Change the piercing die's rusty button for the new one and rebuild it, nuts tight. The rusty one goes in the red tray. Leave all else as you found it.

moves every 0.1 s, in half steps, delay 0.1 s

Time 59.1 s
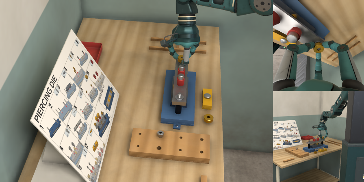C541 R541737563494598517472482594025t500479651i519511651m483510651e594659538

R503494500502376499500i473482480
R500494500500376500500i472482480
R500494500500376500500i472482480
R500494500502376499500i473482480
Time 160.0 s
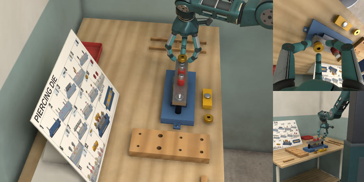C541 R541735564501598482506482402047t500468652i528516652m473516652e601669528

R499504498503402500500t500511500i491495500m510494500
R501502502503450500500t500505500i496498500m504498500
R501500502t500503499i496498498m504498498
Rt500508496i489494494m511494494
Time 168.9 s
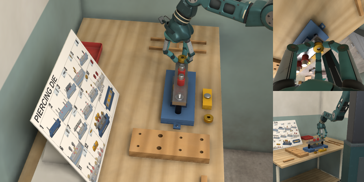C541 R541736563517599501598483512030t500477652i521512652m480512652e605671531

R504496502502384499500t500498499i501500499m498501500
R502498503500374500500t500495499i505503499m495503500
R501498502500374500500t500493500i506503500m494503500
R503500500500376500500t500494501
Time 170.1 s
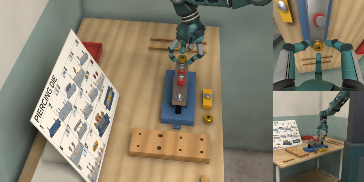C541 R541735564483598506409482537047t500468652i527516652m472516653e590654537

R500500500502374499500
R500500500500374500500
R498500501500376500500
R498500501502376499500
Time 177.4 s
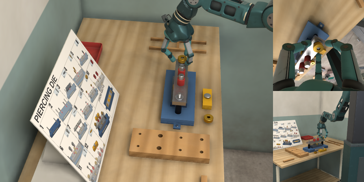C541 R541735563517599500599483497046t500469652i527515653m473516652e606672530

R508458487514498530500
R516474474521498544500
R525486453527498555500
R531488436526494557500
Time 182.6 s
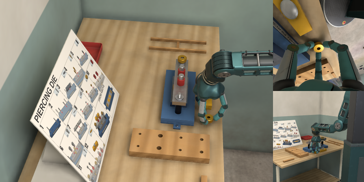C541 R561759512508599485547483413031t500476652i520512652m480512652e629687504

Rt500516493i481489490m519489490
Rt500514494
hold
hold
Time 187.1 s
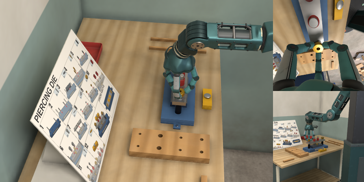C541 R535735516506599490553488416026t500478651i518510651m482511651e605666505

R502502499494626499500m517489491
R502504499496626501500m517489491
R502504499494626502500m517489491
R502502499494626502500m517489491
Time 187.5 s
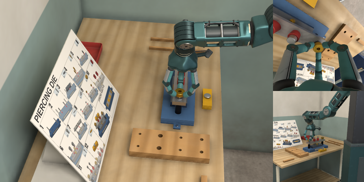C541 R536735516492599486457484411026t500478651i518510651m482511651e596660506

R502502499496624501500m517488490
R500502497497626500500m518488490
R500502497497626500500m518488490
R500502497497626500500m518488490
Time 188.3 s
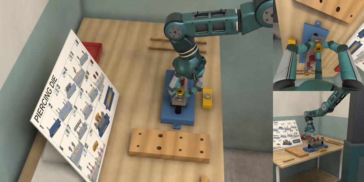C541 R535735516486598510416482552026t500478651i518510651m481511651e592655512

R497504500497624502500m518488490
R497504500498626501500m518488490
R497502500500626503500m518488490
R497502500500626503500m518488490
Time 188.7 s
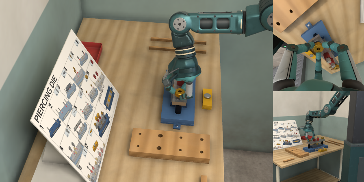C541 R535735516501598518498482598026t500478651i518510651m481511651e598661513

R498504501500626503500m518488490
R498504501500626503500t500509496i486493493m514491492
R498504501501626502500t500503499i495497498m505497498
R498504501501610502500t500499500i501500500m499500500
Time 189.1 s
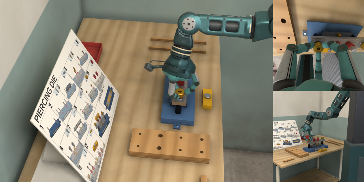C541 R535735516514598511576482562027t500478651i518511651m481511651e605666511

R500502497501526502500t500499500
R502500496501434502500t500498500i501501500m499501500
R502498496500384500500t500498500i501501500m498501500
R499496496498376501500t500494500i505503500m494503500
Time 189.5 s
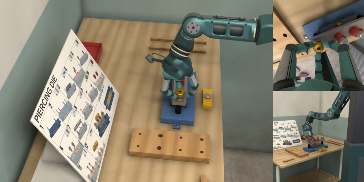C541 R536735516511598514560482578032t500475651i521512652m479512652e604666511

R500496497498376501500t500493501i507504500m494503501
R502498499500376500500t500495501m495503501
R500498500500374500500i503502500
R500498500499374498500
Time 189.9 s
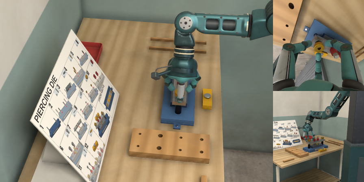C541 R536735515498598518488482598045t500469652i527516652m474515652e598661512

R501500502499376498500
R501500502500376500500
R501500502500376500500
R501498502500376500500
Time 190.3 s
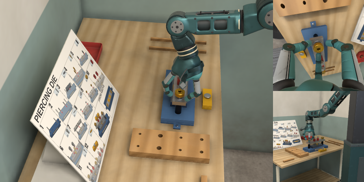C541 R535735516484598509416482552046t500469652i528516652m473515653e592656511

R501498502502376499500
R498500501502374499500
R497500500500374500500
R498500501500376500500
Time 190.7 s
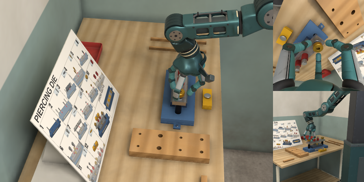C541 R535735516483598494407482467046t500469652i528516652m473515653e592656508

R500500500503376500500
R500500500503376500500
R500500500500374500500
R498500501500374500500
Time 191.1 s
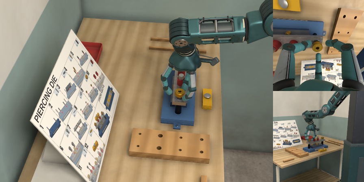C541 R535734516494598483467482407046t500469652i528516652m473515653e598661506

R498502501501376502500
R498504501501376502500t500502501i498499501m503498500
R500504500500376500500t500507501i494496501m507496500
R500504500500384500500t500512500i490494500m511494500
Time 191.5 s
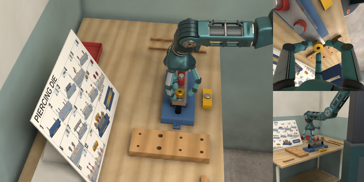C541 R535735516510598485552482417044t500470653i527516653m474515653e605666506

R500502503500426503500t500506500i495497500m501499500
R500502503500470503500t500505498i494497497m506497497
Rt500509495i489493493m512493493
Rt500514492i482489489m519489489
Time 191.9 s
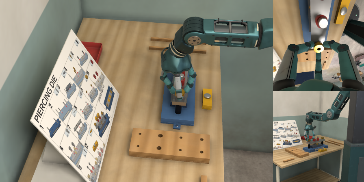C541 R535735516514599491583483447029t500478652i520512652m480511652e607667507

Rt500514493
Ri483490491m517490491
R502496499
R502494499
Rt500513494
hold
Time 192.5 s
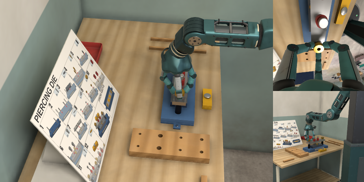C541 R535736516514599491583483447026t500479651i519511651m482510651e607668507

hold
R503496500499550498500
R504496502499598498500
R506496501502624499500
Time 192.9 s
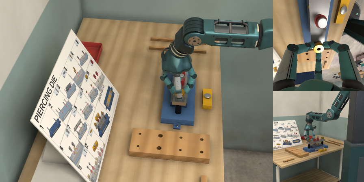C541 R535736516512598487569482430026t500478651i519511651m482510651e605667507

R504496499502626499500
R504496499502626499500
R506496498500626500500
R505496497499626498500
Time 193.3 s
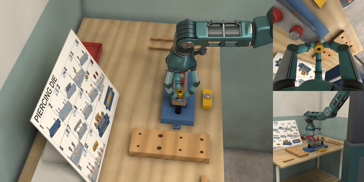C541 R535736516495598483478482404026t500478651i519511651m482510651e599662506

R505496497499624498500
R502496496499624498500
R502496496499624498500
R502496496499624498500
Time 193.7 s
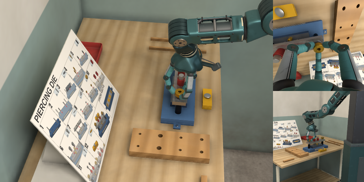C541 R536736516485598491417482447026t500478651i519511651m482510651e592656508

R501496494497624500500
R499496496497626500500i484489491
R499496496498626501500i484489491m517489490
R498496497500624500500i484489491
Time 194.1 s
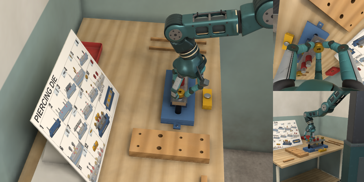C541 R536736516484598506407483532026t500479651i519511651m482511651e592655511

R498496497498624501500i484489491
R496496498498624501500i484489491m517489490
R497496500498626501500i484489491m517489490
R497496500498624501500i484489491m517489490
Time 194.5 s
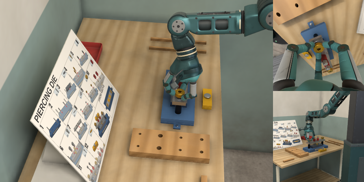C541 R536736516495598517466482592026t500479651i519511651m482511651e597660513

R497496500501624502500i484489491m517489490
R498496501501626502500i484489491m517489490
R498496501501626502500t500510496i488492494m513492493
R500498503501624502500t500503499i496497498m505497498
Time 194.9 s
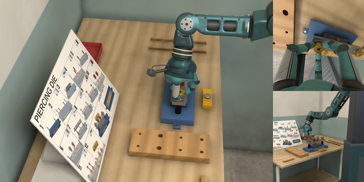C541 R535736516511598514561482578027t500479651i519511651m482511651e604665511

R500496503501606502500t500499500i501500500m499500500
R502496499500524503500t500499500
R503496498500436500500t500498500i501501500m499501500
R504498495500386500500t500498500i502501500m499501500
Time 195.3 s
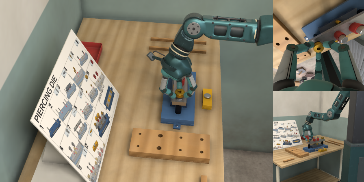C541 R535735516514599510582483555031t500477652i521512652m480511652e606667511

R502498496500374500500t500494500i505503500m494503500
R502500496499374498500t500494500m494504500
R503498498499374498500i504503500
R504498499499376498500t500497501
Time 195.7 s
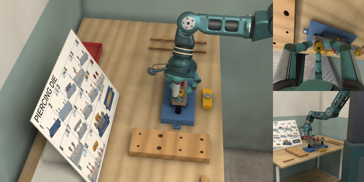C541 R535735515501598518510482598042t500470652i525515652m475514652e600662512

R503500500500376500500i502501501m498501501
R501500502500376500500
R501500502500376497500
R501500502500376497500
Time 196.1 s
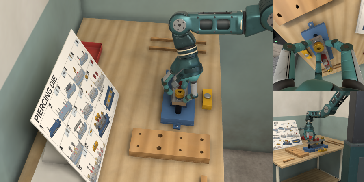C541 R536735516487598512430482569047t500468653i528516653m473516653e593656512

R500498500500374500500
R500498500500376500500
R501500502500376500500
R500500500500376500500
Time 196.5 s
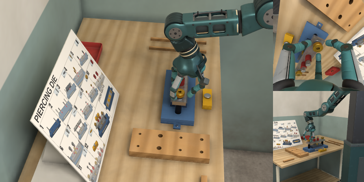C541 R536735516482598498402482489047t500468653i528516653m472516653e591655509

R500500500502374499500
R498500501503376500500
R498500501501376502500
R498500501500374500500
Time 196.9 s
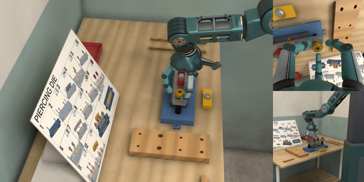C541 R535735516491598485448482417047t500468653i528516653m472516653e597660506

R500500500500374500500
R500502500501376502500
R498504501501376502500t500504500i497498500m503498500
R498504501501376502500t500509500i492496500m508495500
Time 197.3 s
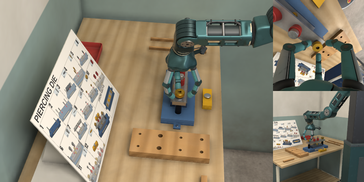C541 R535735516506598483533482407047t500468653i528516653m472516653e603665506

R498504501500384500500t500513500i489494500m511494500
R500502503501426502500t500503499i496498499m504497499
Rt500507496i491495495m509495495
R502500499498496501500t500512494i485491491m515492491
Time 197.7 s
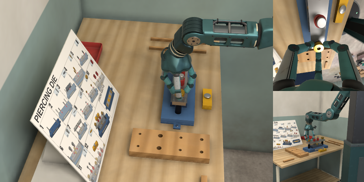C541 R535735516515599491583483447030t500477653i520512653m480512653e607667507

Rt500512494
hold
R502498499500508500500t500511495i485492492m514492492
R503498500500550500500m515491492
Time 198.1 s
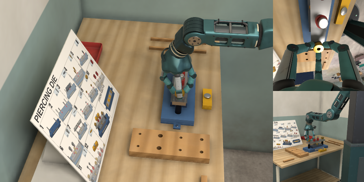C541 R535736516514598491583483447027t500478651i519511651m481511651e607668507

R503498500499594498500t500512495i485491492
R503498500499620498500t500513495i484491492m516490492
R504498499500626500500t500513494m516490491
R504498499502626499500
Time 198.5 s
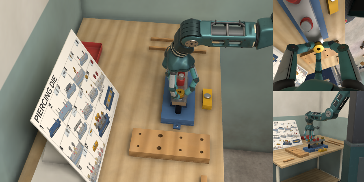C541 R535736516506598483533482407027t500478651i519511651m482511651e603665506

R504498499500626497500i484490491
R503498498500624497500
R503498498499624498500
R503498498500624500500
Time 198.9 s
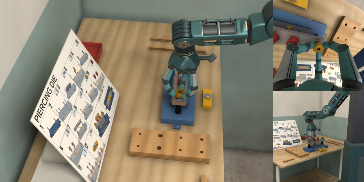C541 R535736516490598485448483416026t500478651i519511651m482511651e595659507

R502498496500624500500
R502498496499626498500
R500498497497624500500
R500498497498624501500
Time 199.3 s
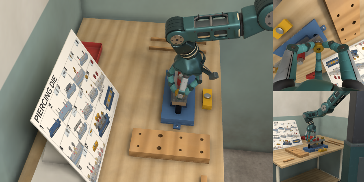C541 R536736516483598498402482489026t500479651i519511651m481511651e591654510

R499498496500626500500
R498498497500626500500
R499498498498624501500
R499498498498624501500
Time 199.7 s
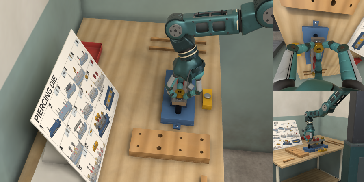C541 R536736516488598513430482569026t500479651i519511651m481511651e593657512

R497498500498626501500
R497498500498626501500
R498498501500624503500
R498498501501624502500
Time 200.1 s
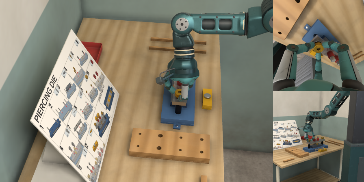C541 R535736516504598517521483596026t500479651i519511651m481511651e601663512

R498498501500624500500t500509496i487492494m513492493
R500498503500624500500t500503499i496497498m505497498
R501498502501608502500t500499500i501500500m499500500
R502498499501526502500t500499500
